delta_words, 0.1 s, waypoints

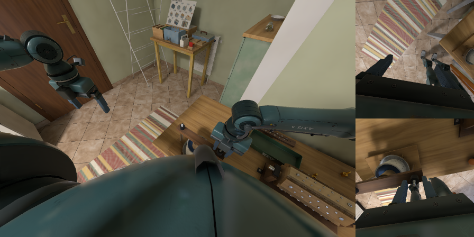R 169 437 188, -1 100 -1, 78 0 -63, 38. L -327 328 313, 0 100 0, 98 0 -19, 110. Base. Camera 630, 0 79 62, 100 0 0

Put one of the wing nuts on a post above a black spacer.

R right 38 up 39 near 3 cw 8 open 8 L right 0 B500500500
